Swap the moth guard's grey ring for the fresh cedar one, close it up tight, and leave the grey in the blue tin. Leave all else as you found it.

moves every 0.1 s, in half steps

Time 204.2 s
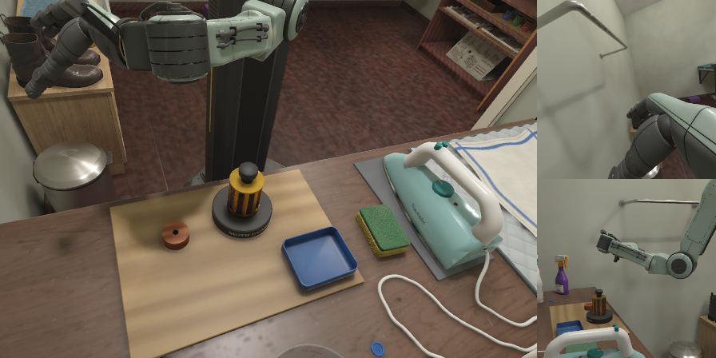C548 R427578370419558491475480595115t519487648i527625649m505626650r484626645e518570425

hold
hold
Ri501500500m501500500r500488501
Ri502500500m502500500r500451492
Ri503500500m502500500r502430465
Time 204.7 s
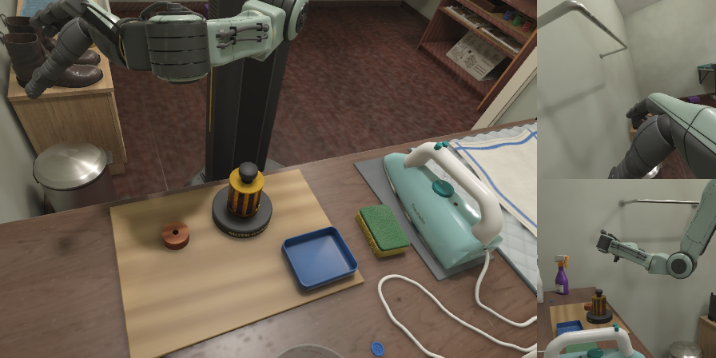C548 R427578370419558491475480595115t519487648i529625649m507626650r483590642e518570425

Rm502500500r503442438
Rr503474446
Rr501495471
hold
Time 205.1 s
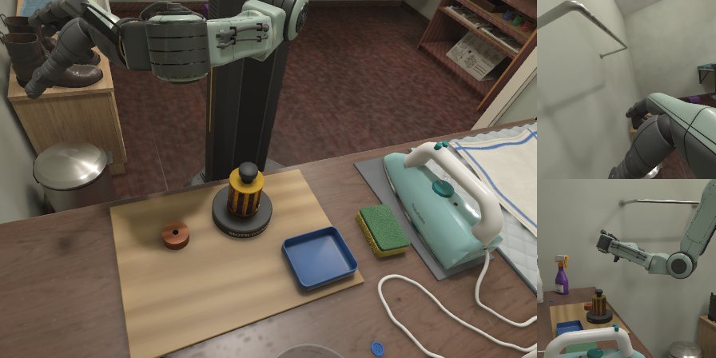C548 R427578370419558491475480595115t519487647i530625649m508626650r486548581e518570425

Ri500499501
R508500498502498498500t500502501i500498501m500499500r500500499
R518500495506492494500t500506502i500495502m500497501r500500498
R532502489512486491500t500503501i500496500m500497500r500500499
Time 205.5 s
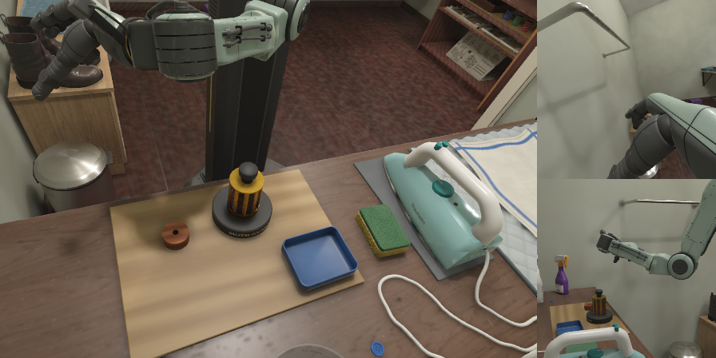C548 R429579369421561490471478593113t520491649i530621651m508624650r487548579e519571425

R547504486519482485500t500502501m500501500
R553504484521478483500t500510502i500498500m500495500r500500499
R555504484521478483500t500501500i501506498m500499500r500500501
R555504482521478483500t500502500i501504498m500496500
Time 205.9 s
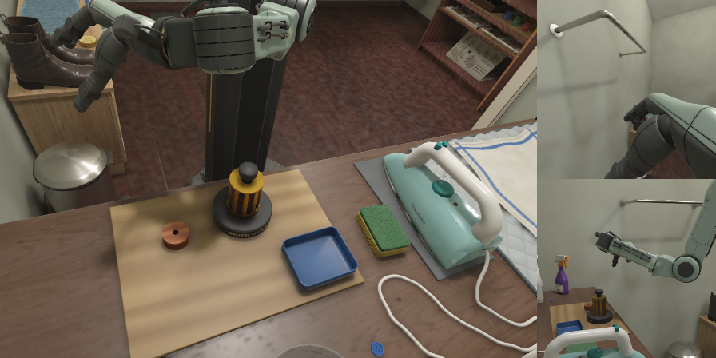C548 R442580366432572488453469583104t520495650i530615652m508621650r487548579e523572428

R553504480521478483500t500501499i501501498m500496500
R553504482521478483500t500506500i500497498m500492500
R555504482519478481500t500508500m500490500
R555504482519478481500t500510500i500495499m500489500
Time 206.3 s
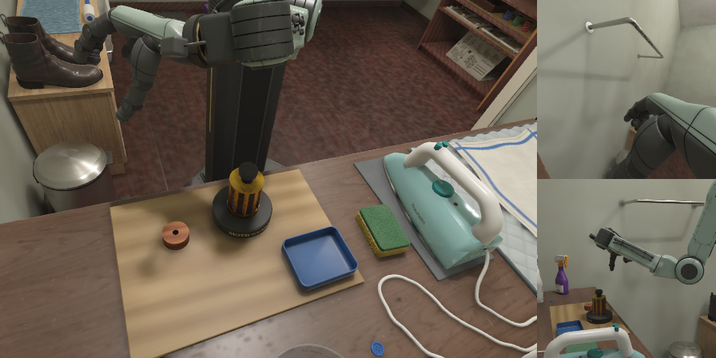C548 R454581361444582490435465568090t520502649i530612650m508611650r487548580e526573430

R555504480521478483500i500497499m500496499
R557506478521476483500t500508500i500495500m500496500
R559506478521476481500t500502500i500495500m500495500
R559506480517476483500t500501499i500495500
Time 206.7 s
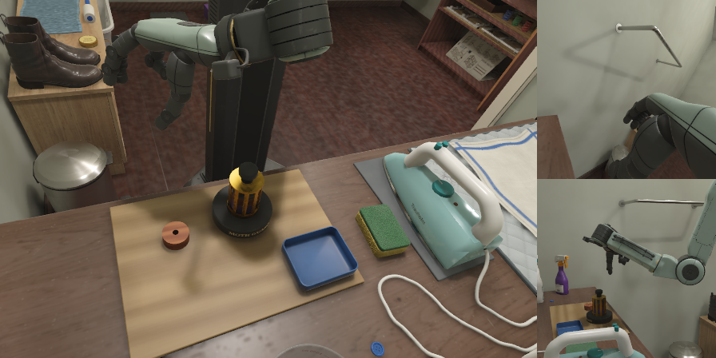C548 R468583357457590494420465549076t520510649i530605650m508604650r487548580e529573429

R555504482513474485500t500501499i500495500m500495500
R553506484511470482500t500503500i500495500m500495500
R553504482509470482500t499505500i500495500m500495500
R557506482509470484500i500495500m500495500
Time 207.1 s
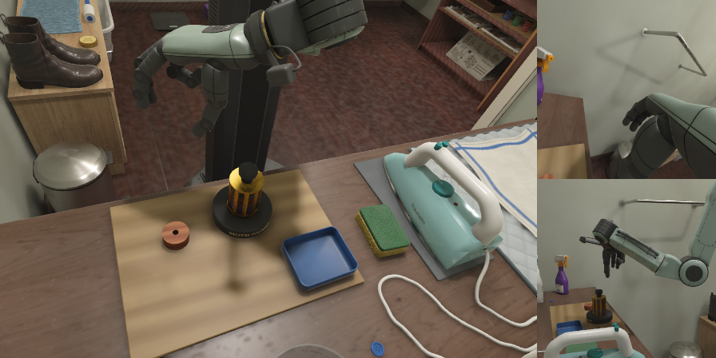C548 R481584353470595494408473527066t519513649i530599650m508598650r487548580e531574431

R557506482509470484500t500504500i500495500m500495500
R559506480509470482500t500504500i500495500m500495500
R559506480507470482500t500504500i500496500
R557506480507470484500t500504500i500496500m500497500
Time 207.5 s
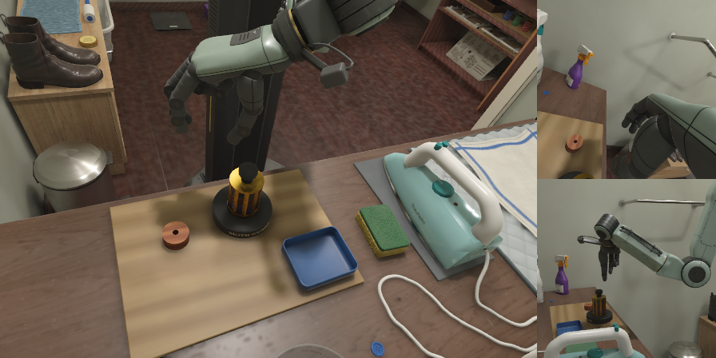C548 R494586349483598495401484503056t519518649i530593650m508593650r487548580e533574432

R557506480509470484500t500504500m500497500
R553506480509470482500t500504500i500496500m500497500
R547508482509470482500t500502500i500498500
R537512488507474486500t501509499i500495500m500495499r500501498
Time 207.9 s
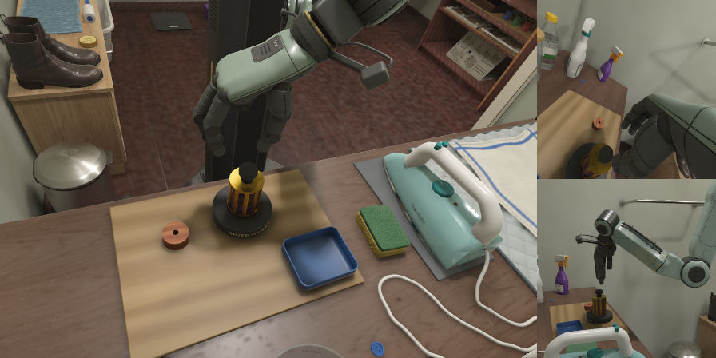C548 R506588345496600499402496479049t520522649i530589650m508589650r487548580e534574431

R524516491502482490500t500501500i500499500m500499500r500501500
R514514497500490494500t500503500i500498500m500498500
Rt499498500i500502500m500502500r500499501
hold
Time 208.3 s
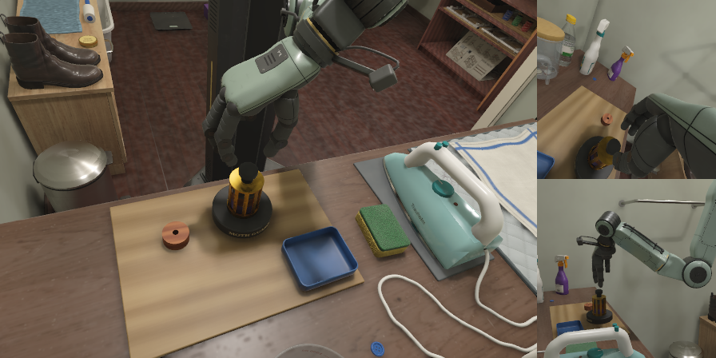C548 R509590344500600500404500473044t519525648i530588650m508588650r487548580e534574432

hold
R500502500
R500514498
R502526496
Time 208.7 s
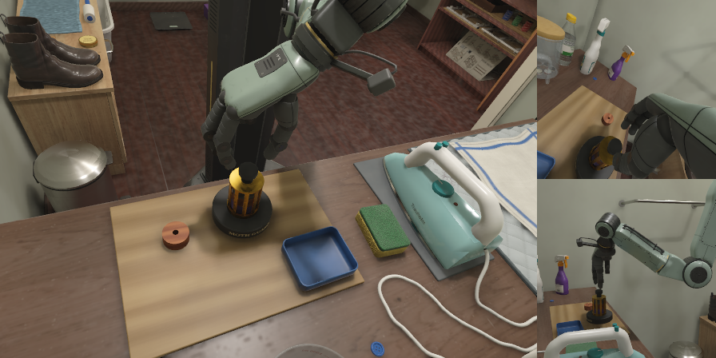C548 R509592344500600500404500473046t519524648i530589650m508589650r487548580e534574433

R502532498
R502534500t500501500i500498500m500499500
R500526500t500504500i500495500m500496500
R500514500t500506500i500493500m500494500
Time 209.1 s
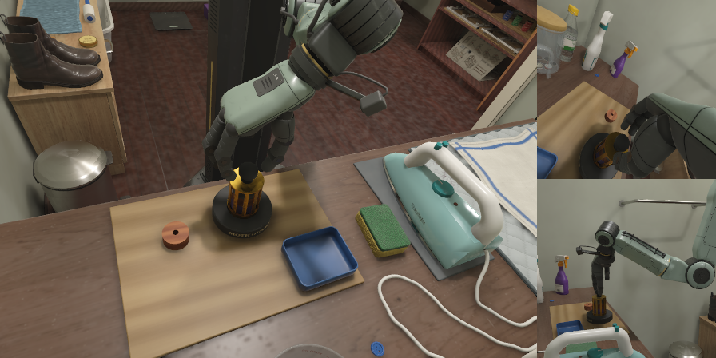C548 R509598343500600500404499473041t519526648i530586650m508587650r487548580e534575435

R500508500t500508500i500492500m500492500
Rt500510500i500491500m500491500
R500502500t500510500i500490500m500490500
Rt500497500i500494500m500490500
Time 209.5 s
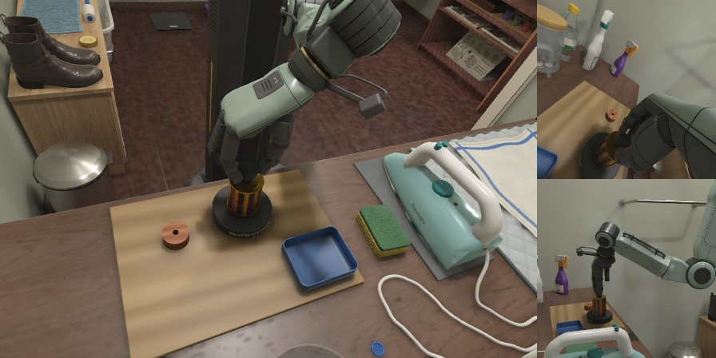C548 R509599343500600500404499473024t519533649i531576651m508576650r487548580e534575435

Rt501500500i500498500m501500500
Rt501508498i500496498m500499498r500500499
Rt501517496i499494497m500497497r500500496
Rt501518496i499493498m500495498
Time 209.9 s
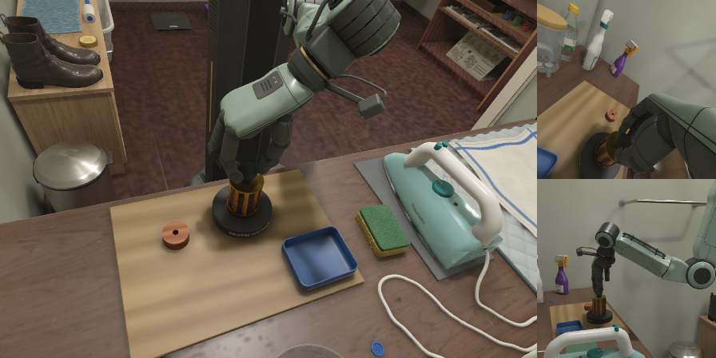C548 R509599343500600500404500473023t519534648i531576650m508576649r487548577e534575436

R500500500500494500500m500494498r500500496
R500500500500466498500i499492498r500500497
R500500500500434498500i499491498r500500497
R500500500500424500500t502517495i498490497m499492497r500501497
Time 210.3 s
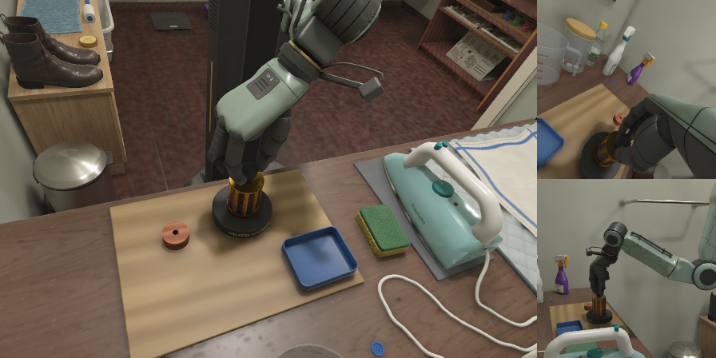C548 R509599343500600500418501443022t519534649i531576650m508576649r487548573e533576441

R500500500500426500500r500501497
R500500500500428500500r500501497
R500500502498430500500r500501497
R500500502498434500500
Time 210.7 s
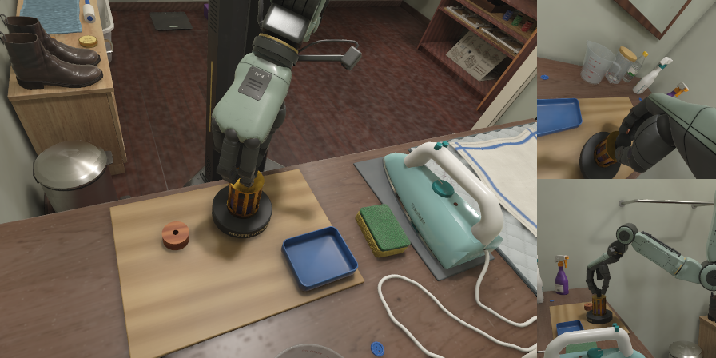C548 R509599343500600500460500409022t519535649i531576650m507575649r487550569e532577449

R500500502500434498500
R500500500500434498500m500493497r500502499
R500500500500434500500
R500500500500450500500
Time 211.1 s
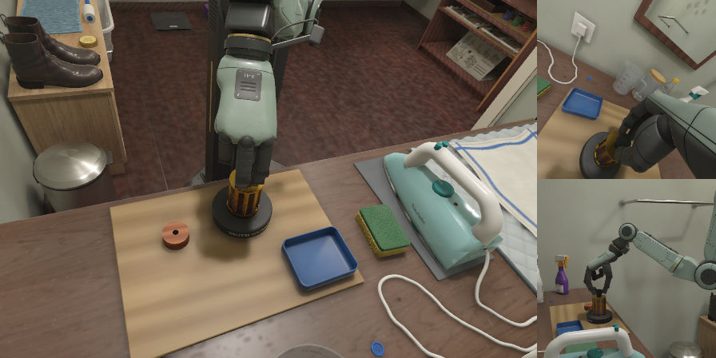C548 R509599343500600500508500400022t519534649i531576650m507575649r487552568e529577448

R500500500500476500500
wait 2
Rt501513497i499493498m500495499
Rt500504499i500498499m500498499
Rt500499500i500501500m500501500
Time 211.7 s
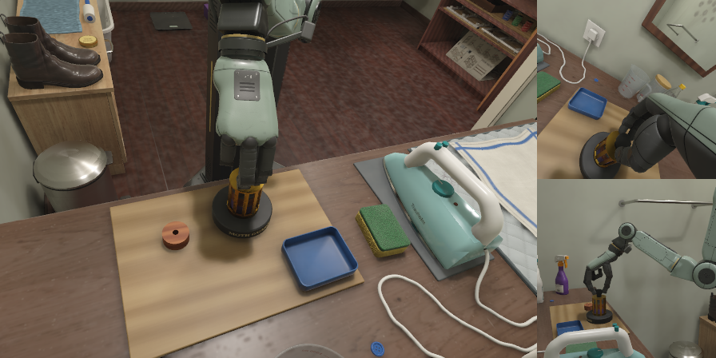C548 R509599343500600500514500401024t519533649i531577650m507576649r487552568e528577446

hold
Rt500499500i500501500m500501500
Rm500501500
Rt500497500i500503500m500503500
Rt500493500i499509500m500508500r500499503
Rt500492500i500509500m500509500r500499506
Rt500496500m501506500r500499506
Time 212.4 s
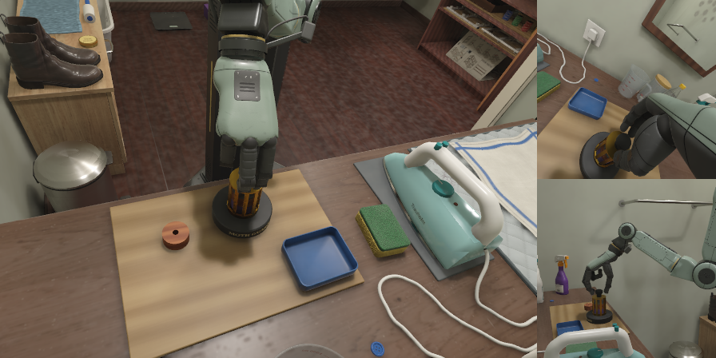C548 R509599343500600500514500401039t519526649i530585650m507584649r487551571e528577446

Ri500502500r500499506
Rr500498505
R496500498m500501500r500498505
R479500483t500496500i500504500m500504500
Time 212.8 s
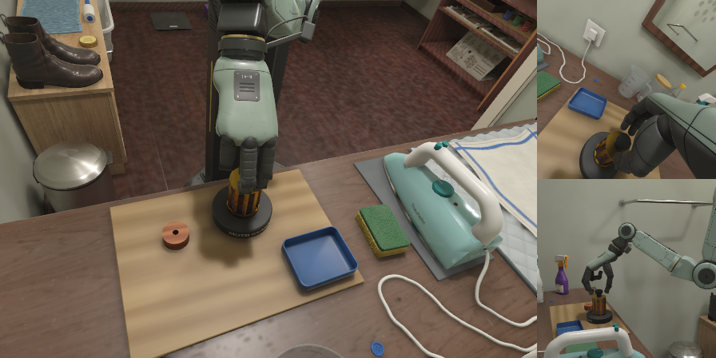C548 R509599343500600500514500401043t519525649i530587650m508587649r487549578e528577446

R465498469
R485498467
R511500474500502500500
R513500481500506500500
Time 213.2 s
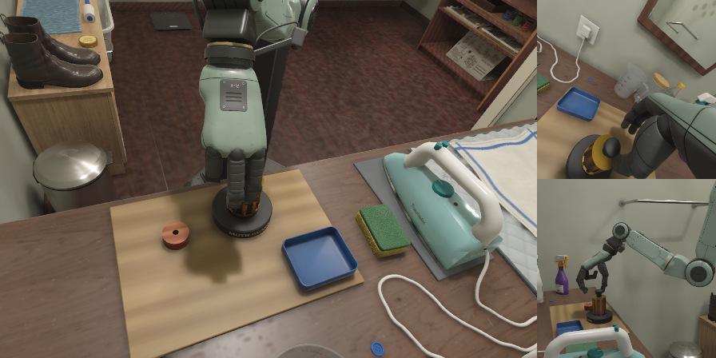C548 R506599337500600501513501401052t518519649i531591650m508590650r487548580e526575440

R505498478498510500500t502502500
R505500476498514500500t504506500
R511500476500516500500t506509500
R519500481500514500500t508510500
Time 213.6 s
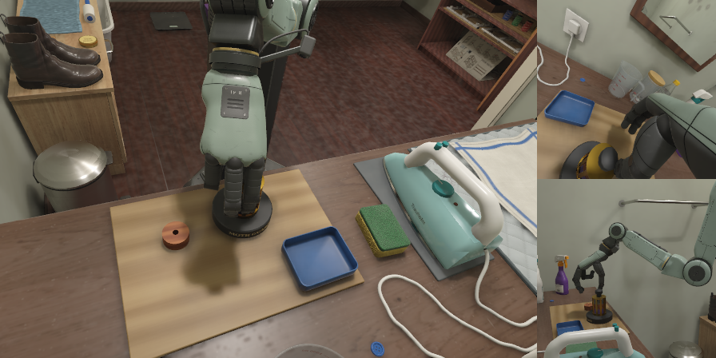C548 R506599333500600501504501400055t513517648i531591650m508590650r487548580e526575437

R526500491498514500500t511509500
R528500505498516500500t512505500
R525502517500516498500t512499501
R515502525500516500500t508492501
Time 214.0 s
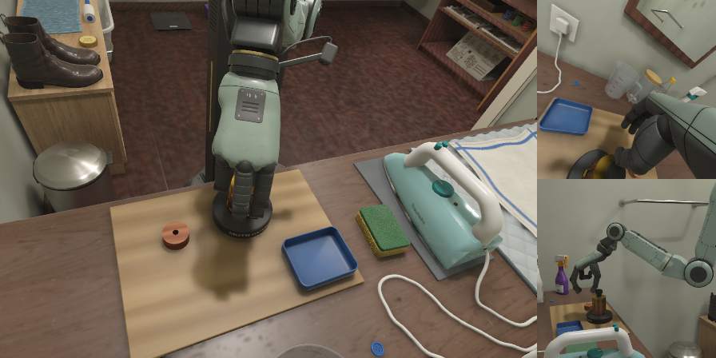C548 R511598332500600500494500400038t523533647i531591650m508590650r487548580e528575439

R503504528500516500500t503489502
R493502528500514500500t499487502
R483502527500514500500t495487502
R475502521500514500500t493488501
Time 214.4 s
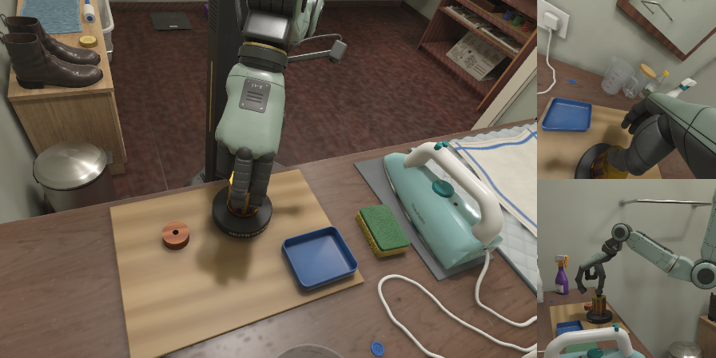C548 R511599337500600500483500402049t530523649i531591650m508590650r487548580e529576444

R469502513502514500500t491492500
R468502499500514500500t490498499
R470500489500512500500t490503499
R479500483500512502500t492508499
